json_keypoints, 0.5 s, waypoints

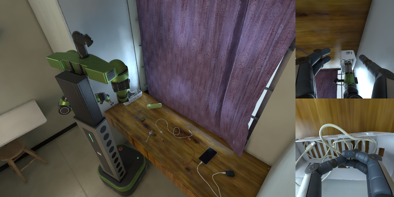R 535 167 44, 11 -3 -99, -95 29 -11, 0, tips 0 -5 129, 12 2 131, -12 2 130. L 304 212 141, 46 -8 -89, 37 92 10, 70, tips 0 44 144, 12 -43 145, -12 -43 145. Base. Camera -585 -914 1279, 63 45 -64, 52 -85 -9
{"right": {"points": [522.1, 170.4, 163.3, 544.8, 163.7, 45.3, 525.8, 169.4, 43.0], "thumb": [0.0, -4.6, 128.5], "index": [11.5, 2.5, 130.5], "middle": [-11.5, 2.4, 130.0]}, "left": {"points": [249.3, 222.1, 247.0, 320.5, 253.7, 145.4, 287.5, 170.9, 136.0], "thumb": [0.0, 44.2, 143.8], "index": [11.5, -42.6, 145.3], "middle": [-11.5, -42.5, 145.4]}, "base": [0.0, 0.0, 0.000]}

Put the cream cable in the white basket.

{"right": {"points": [522.2, 170.3, 163.4, 565.8, 157.3, 47.8, 504.9, 175.6, 40.6], "thumb": [0.0, -31.5, 129.6], "index": [11.5, 30.8, 130.4], "middle": [-11.5, 30.6, 130.3]}, "left": {"points": [249.5, 222.1, 247.0, 320.8, 253.8, 145.3, 287.7, 170.8, 135.9], "thumb": [0.0, 43.5, 143.4], "index": [11.5, -42.5, 145.3], "middle": [-11.5, -41.8, 145.4]}, "base": [-0.1, 0.1, 0.000]}
